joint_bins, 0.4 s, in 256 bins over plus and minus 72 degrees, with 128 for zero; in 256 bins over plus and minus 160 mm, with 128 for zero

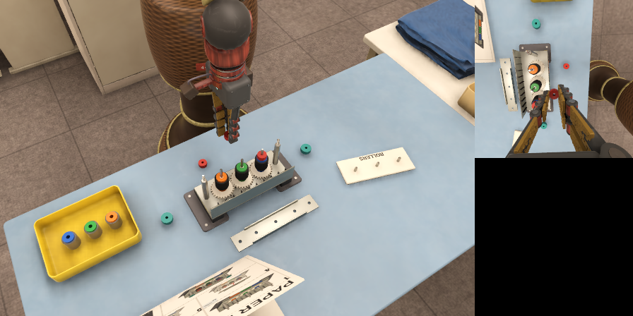R joints -4 13 35 92 0 39 -109, 576 37 158, 1 0 -100, -92 -40 0, 19. Torso joints 262. Base. Camera 1100 -5 817, -56 6 -82, 12 99 0

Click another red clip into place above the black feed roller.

125 138 124 116 128 133 131 23 128 128 128 128
